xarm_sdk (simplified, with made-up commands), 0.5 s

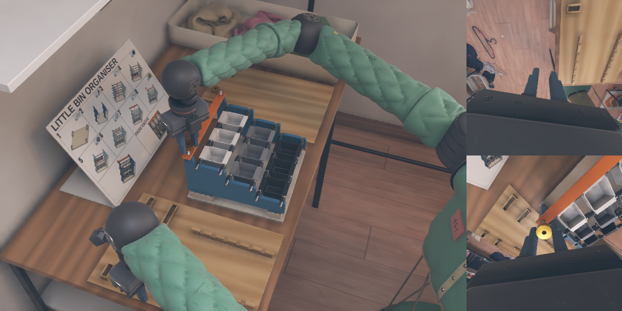R 783 -274 215, -1 0 -100, -78 -63 1, 27. L 841 133 226, 0 0 -100, -62 -79 -1, 22. Camera 679 604 1105, -1 -69 -73, -100 2 0
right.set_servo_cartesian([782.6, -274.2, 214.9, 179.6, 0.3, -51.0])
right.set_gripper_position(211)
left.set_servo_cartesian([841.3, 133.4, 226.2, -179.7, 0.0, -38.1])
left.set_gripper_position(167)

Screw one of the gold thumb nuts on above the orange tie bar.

right.set_servo_cartesian([785.2, -277.6, 204.8, 179.6, 0.2, -50.9])
right.set_gripper_position(169)
left.set_servo_cartesian([841.2, 133.4, 226.3, -179.7, 0.0, -38.1])
